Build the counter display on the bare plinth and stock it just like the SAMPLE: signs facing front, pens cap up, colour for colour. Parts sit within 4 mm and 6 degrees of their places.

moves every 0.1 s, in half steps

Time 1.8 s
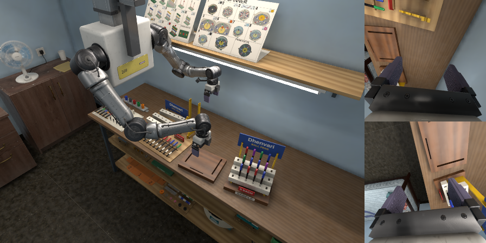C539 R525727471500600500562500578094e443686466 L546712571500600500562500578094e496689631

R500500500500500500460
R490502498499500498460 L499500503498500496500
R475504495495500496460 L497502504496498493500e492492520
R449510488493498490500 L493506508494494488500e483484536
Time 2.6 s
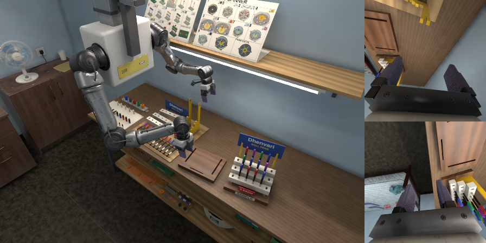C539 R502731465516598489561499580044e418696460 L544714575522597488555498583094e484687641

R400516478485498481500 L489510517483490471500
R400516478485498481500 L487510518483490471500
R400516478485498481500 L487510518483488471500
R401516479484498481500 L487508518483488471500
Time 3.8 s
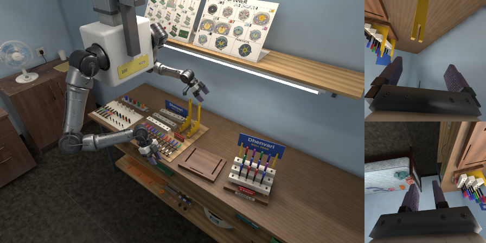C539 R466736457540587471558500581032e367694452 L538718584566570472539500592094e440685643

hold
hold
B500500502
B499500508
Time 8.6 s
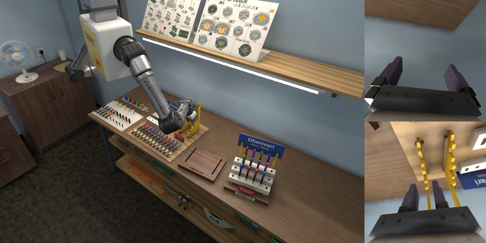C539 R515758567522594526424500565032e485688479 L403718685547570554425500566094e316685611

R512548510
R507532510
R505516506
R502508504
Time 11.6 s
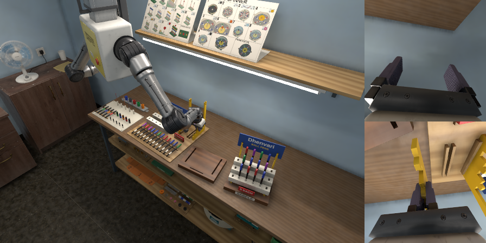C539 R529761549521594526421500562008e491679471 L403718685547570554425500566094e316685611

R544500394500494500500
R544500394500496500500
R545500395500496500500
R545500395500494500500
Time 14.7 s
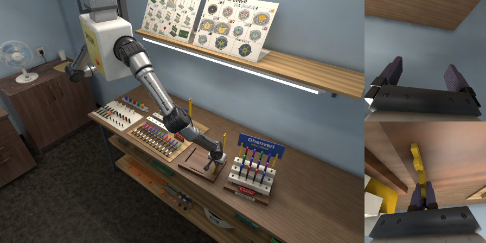C539 R554777491518594529415500553008e493672465 L403718685547570554425500566094e316685611

hold
R500500500498500501524
hold
hold
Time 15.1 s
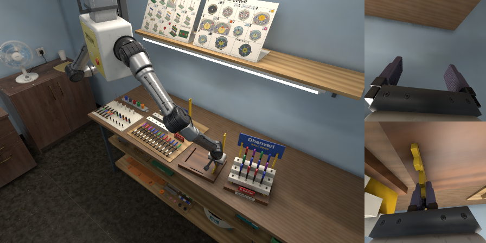C539 R554777491518594528415500553008e493672465 L403718685547570554425500566094e316685611

hold
hold
R500500500
hold
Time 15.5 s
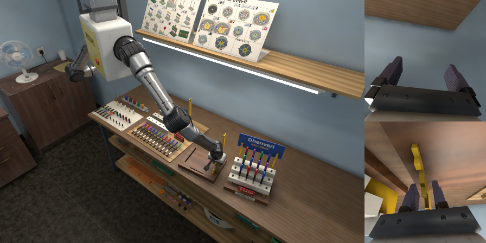C539 R554777490518594528415500553032e493672465 L403718685547570554425500566094e316685611

hold
R499498498
R497484495
R493464490
R487436484e508430442
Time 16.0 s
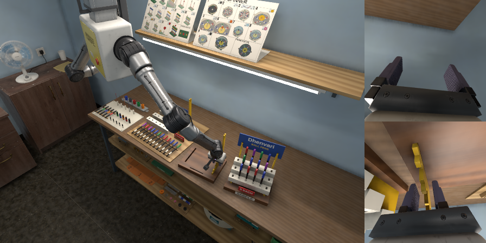C539 R553773490518594528415500553032e493668461 L403718685547570554425500566094e316685611

R478422489e512412437
R464438526
R451466571502502499500
R445488598503504501500
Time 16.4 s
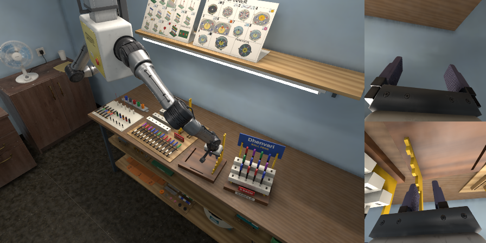C539 R546761495518594528415501553032e496654452 L403718685547570554425500566094e316685611

R444494601501506502500
R447498598500506500500
R447498598500506500500
R446498600500506500500
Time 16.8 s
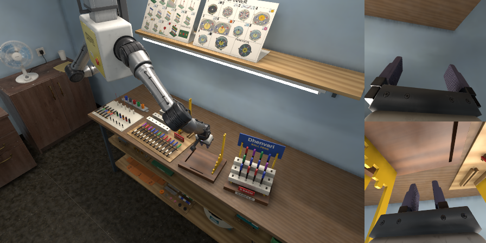C539 R535760516519594527418500557032e493659454 L403718685547570554425500566094e316685611

R448498599
R448498599502504499500
R448498599502506499500
R446498600
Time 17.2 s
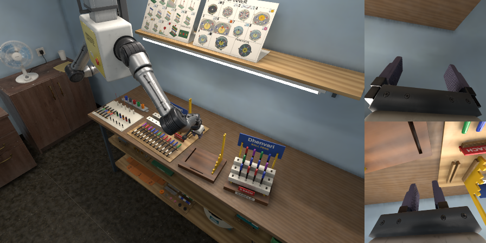C539 R523760537520594527420500560032e489671460 L403718685547570554425500566094e316685611

R448498599500504500500
R447498598500504500500
R447498598500504500500
R447498598500504500500
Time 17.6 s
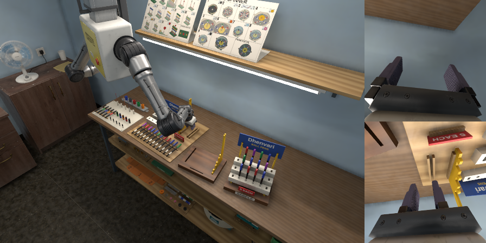C539 R512759557521594526422500562032e484684472 L403718685547570554425500566094e316685611

R448500599500504500500
R452506595500504500500
R460514584500504500500
R479524556
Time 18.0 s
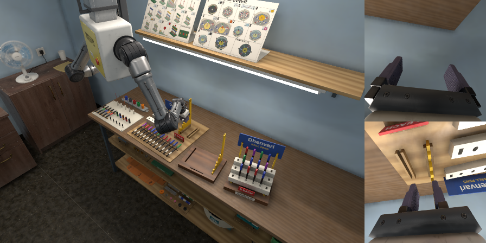C539 R502760577522594526424500565032e478695488 L403718685547570554425500566094e316685610

R497528529
R505520509
R503510501
hold
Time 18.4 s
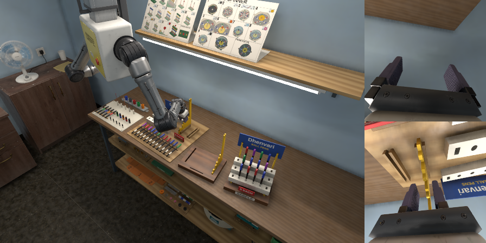C539 R502765581522594526424501565032e477697493 L403718685547570554425500566094e316685611

hold
R500500500
hold
R501504502
R504520507
R508538511
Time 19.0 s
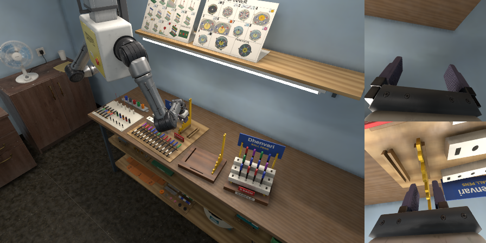C539 R502766582522594526424500565032e477697494 L403718685547570554425500566094e316685611

R509544513
R510540511
R508530507
R505520504500500500468
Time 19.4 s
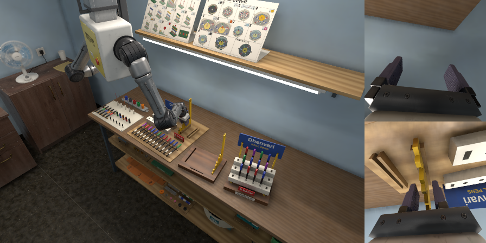C539 R504775584522594526424500565032e476699499 L403718685547570554425500566094e316685611

R502512504
R501506502
hold
hold
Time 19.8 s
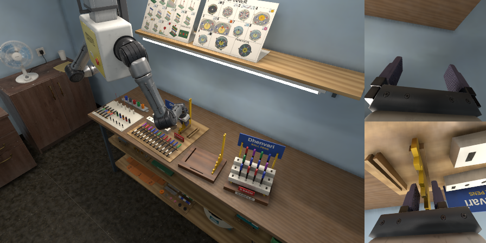C539 R504776584522594526424500565025e476699500 L403718685547570554425500566094e316685611

hold
hold
hold
hold
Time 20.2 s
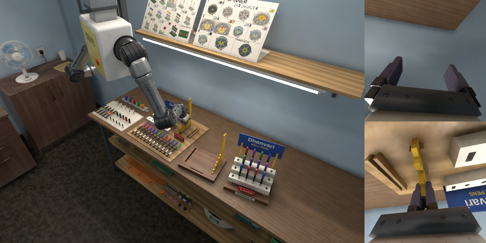C539 R504776584522594526424500565008e476699500 L403718685547570554425500566094e316685611

R500484500
R501464497e513492482
R503440492e518486470
R504426482e521480458
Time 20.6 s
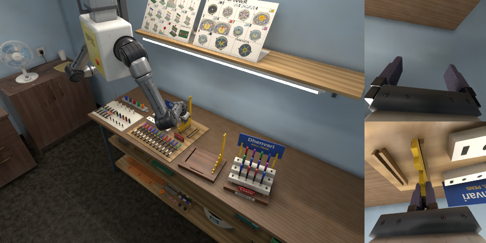C539 R505769584522594526424500565008e478698497 L403718685547570554425500566094e316685611

R507442449500496500500
R510468416500494500500
R513490396501494502500
R514496393500494500500
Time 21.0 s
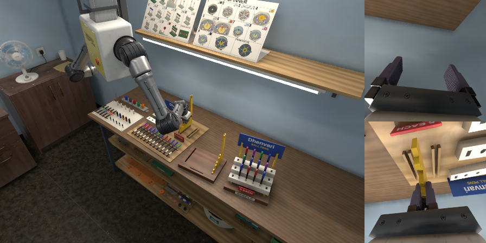C539 R506761568521594527422500562008e481690481 L403718685547570554425500566094e316685611

R515500395500494500500
R513502394500494500500
R515500395500492500500
R514500393500492500500
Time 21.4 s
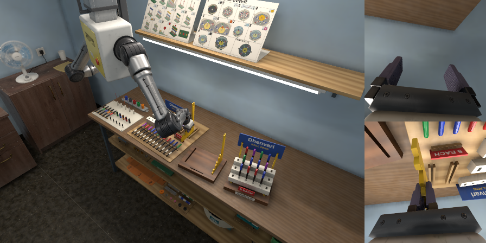C539 R509761546520594528419500558008e483679464 L403718685547570554425500566094e316685611

R514500393500494500500
R513502396500494500500
R514504402500494500500
R513508412500494500500
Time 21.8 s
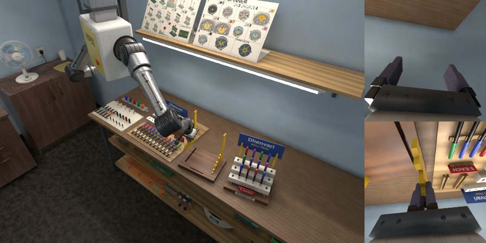C539 R513761524519594529416500554008e485665452 L403718685547570554425500566094e316685611

R507518440
R502524470
R498518492
hold
